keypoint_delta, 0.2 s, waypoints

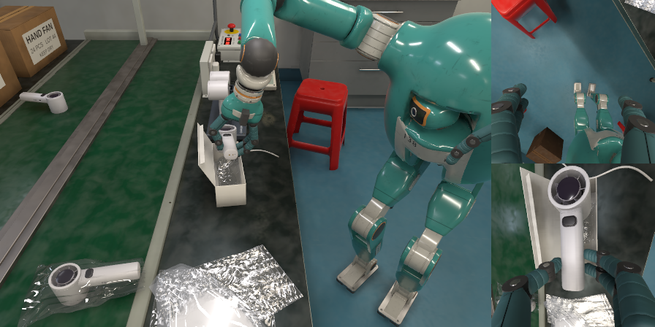R -38 477 653, -27 96 9, 96 26 10, 27, tips 0 -23 145, 12 21 147, -12 21 147. L 409 362 410, 0 100 0, -69 0 72, 126, tips 0 75 145, 12 -74 147, -12 -74 147. Camera 637, 0 63 78, 100 0 0

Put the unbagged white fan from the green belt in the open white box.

R496514498516504511488496507t500524490i500483493m500481493 L500500500
